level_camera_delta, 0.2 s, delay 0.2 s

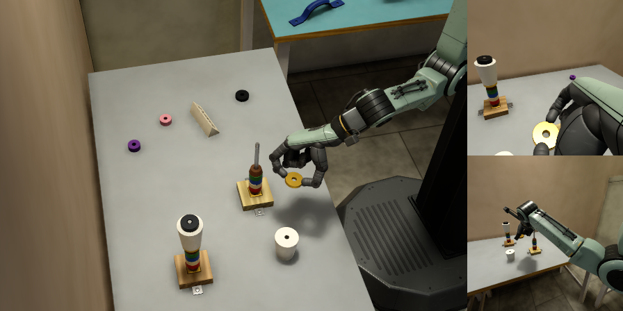R 150 1241 953, -23 87 -45, -88 1 47, 21, tips 22 28 129, 23 83 130, 8 54 76, -14 52 68. Camera 2228, 1 77 64, 100 -1 0

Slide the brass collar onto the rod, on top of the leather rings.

R445452557501473501485t500504498i501495498m500500500r500500501
